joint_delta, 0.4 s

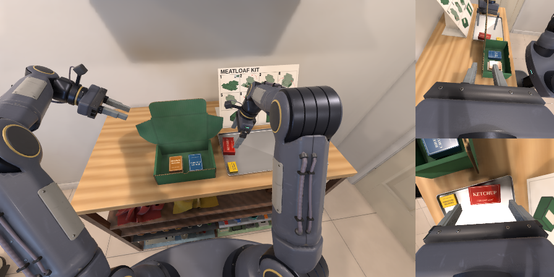R joints -25 39 -42 81 22 66 -99, 543 -204 91, 5 25 -97, 99 -16 1, 110. L joints 2 35 -20 56 45 102 -104, 550 213 260, -1 -82 -57, -100 0 2, 35. Torso joints 470. Base. Head -8 47. Camera 52 -11 624, 67 -10 -73, -14 -99 0

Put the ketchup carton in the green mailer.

R505511507510506480496500 L501501500497500501501500 B500500500
